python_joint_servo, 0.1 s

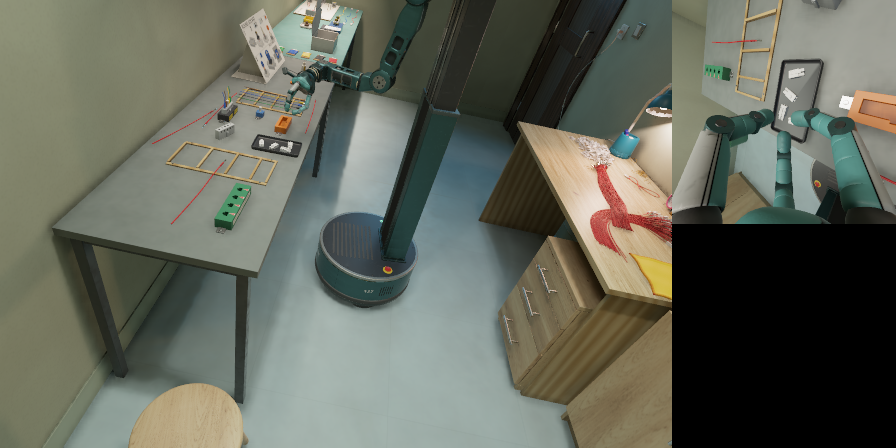R joints 24 3 86 85 -83 90, 481 56 940, 36 60 -71, -36 -61 -71, 23, tips 0 -23 152, 16 9 151, -16 9 151. Torso joints 793. Base. Camera 398 1596 1620, -10 -78 -62, -99 -1 16
arm.servo_j([0.411, 0.060, 1.509, 1.481, -1.442, 1.578])
arm.gripper.move(0.023)
arm.move_thumb(0.000, -0.023, 0.152)
arm.move_index(0.016, 0.009, 0.151)
arm.move_middle(-0.016, 0.009, 0.151)
torso.move(0.793)
base.move(0.000, 0.000, 0.000)

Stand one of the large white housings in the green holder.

arm.servo_j([0.411, 0.058, 1.532, 1.478, -1.444, 1.597])
arm.gripper.move(0.028)
arm.move_thumb(0.000, -0.022, 0.152)
arm.move_index(0.019, 0.011, 0.152)
arm.move_middle(-0.019, 0.011, 0.153)
torso.move(0.767)
